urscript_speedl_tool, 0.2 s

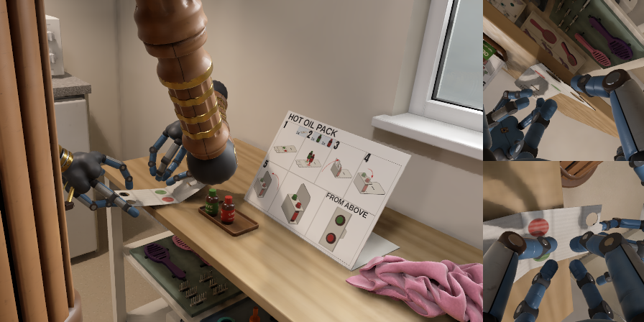R -200 530 1180, -48 82 -31, -87 -41 28, 32, tips 0 -26 179, 26 0 179, 0 26 179, -26 0 179. L -307 562 1112, 65 64 41, -54 77 -35, 35, tips 0 28 179, 146 0 157, 0 -27 179, -146 0 157. Base. Camera 603, 2 37 93, 100 -6 0

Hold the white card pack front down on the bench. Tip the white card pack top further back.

speedl(in_tool([0.061, 0.061, 0.155, -0.29, 0.30, 0.00]), a=5) # right
rq_move(213) # right
set_thumb([0.000, 0.000, 0.000]) # right
set_index([0.000, 0.000, 0.000]) # right
set_middle([0.000, 0.000, 0.000]) # right
set_ring([0.000, 0.000, 0.000]) # right
speedl(in_tool([0.000, 0.007, 0.001, 0.00, 0.00, 0.00]), a=5) # left
rq_move(209) # left
set_thumb([0.000, 0.000, 0.000]) # left
set_index([0.000, 0.000, 0.000]) # left
set_middle([0.000, 0.000, 0.000]) # left
set_ring([0.000, 0.000, 0.000]) # left
set_base([0.000, 0.000, 0.00])
